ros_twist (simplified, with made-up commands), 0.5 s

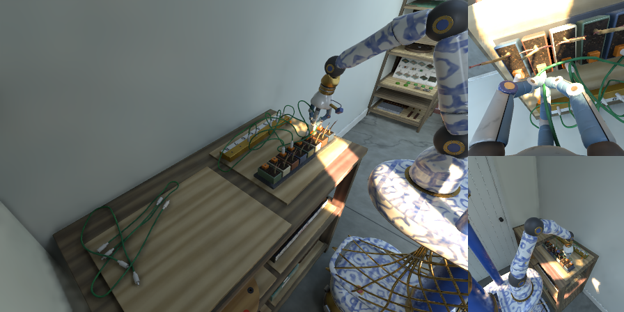R 518 -5 955, 14 3 -99, 72 69 12, 1, tips 0 -13 146, 6 3 147, -5 2 146. Base. Camera 102 900 1537, 56 -55 -63, -72 -69 -3

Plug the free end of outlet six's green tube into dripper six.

twist: {linear: {x: -0.002, y: -0.005, z: -0.017}, angular: {x: -0.03, y: 0.15, z: 0.00}}
gripper: {position: 0.001}
thumb: {thumb_x: 0.000, thumb_y: 0.000, thumb_z: 0.000}
index: {index_x: 0.000, index_y: 0.000, index_z: 0.000}
middle: {middle_x: 0.000, middle_y: 0.000, middle_z: 0.000}
cmd_vel: {linear: {x: 0.000, y: 0.000}, angular: {z: 0.000}}
